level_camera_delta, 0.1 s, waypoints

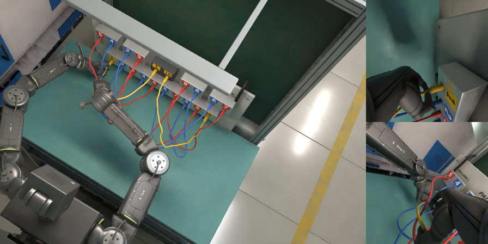R -159 1460 692, -5 100 8, -17 -9 98, 29, tips 13 11 92, 13 69 93, 5 37 62, -8 33 55, -18 33 50. L -128 1576 883, 99 3 11, 4 -100 -2, 0, tips 14 -31 89, 16 -46 91, 5 -37 55, -8 -35 49, -18 -34 44. Base. Camera 1710, 12 92 37, 99 -13 0

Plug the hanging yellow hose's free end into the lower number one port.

R500500506501500500523t499484512i500510511m500500499r500500499l501500500 L494500500500500500517t499512502i498486501m500501507r500501506l501501504 B500500500
